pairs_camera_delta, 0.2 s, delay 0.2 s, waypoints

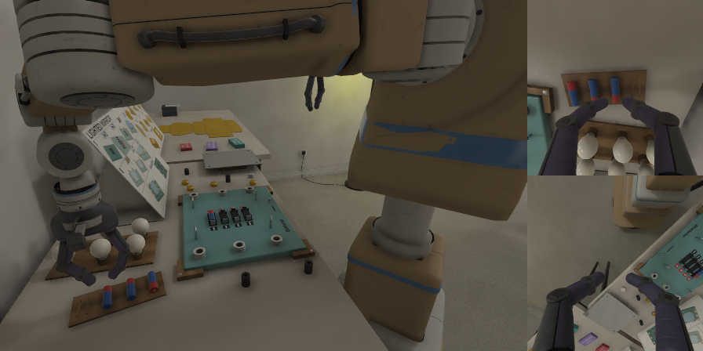R 161 -226 879, -1 92 39, -56 32 -77, 29, tips 0 -23 146, 0 23 147. L -292 179 493, -1 92 40, -90 16 -41, 18, tips 0 18 146, 0 -17 146. Base. Camera 425, 1 -92 -39

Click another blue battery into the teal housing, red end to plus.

R: position x=+0 y=+0 z=+0 rotation rx=+0.0 ry=+0.0 rz=+0.1 thumb thumb_x=+0 thumb_y=+0 thumb_z=+0 index index_x=+0 index_y=+0 index_z=+0 | L: position x=+2 y=+20 z=+2 grip=+5 thumb thumb_x=+0 thumb_y=+2 thumb_z=+0 index index_x=+0 index_y=-3 index_z=+0 | base forward=+0 left=+0 turn_left=-0.1
